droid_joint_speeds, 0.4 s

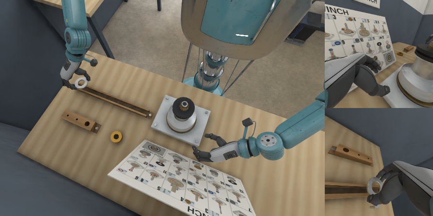R joints 87 71 -128 87 35 -34 94, 452 -533 83, 0 0 -100, 83 -55 0, 53, tips 15 9 124, 22 77 125, 4 78 125. L joints 45 30 -66 68 108 -32 -10, 500 58 82, -26 -66 -71, -92 39 -3, 54, tips 15 -12 124, 21 -81 125, 5 -81 126. Torso joints 437. Base. Camera 643 -20 725, -32 -17 -93, -39 92 -4

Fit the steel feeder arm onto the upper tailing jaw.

[-0.01, -0.04, 0.31, 0.74, -0.11, -0.83, 0.26, 0.59, 0.000, 0.000, 0.000, 0.000, 0.000, 0.000, 0.000, 0.000, 0.000, -0.01, -0.02, 0.01, -0.03, 0.01, -0.01, -0.03, 0.43, 0.000, 0.000, 0.000, 0.000, 0.000, 0.000, 0.000, 0.000, 0.000, 0.006, 0.000, 0.000, 0.000]
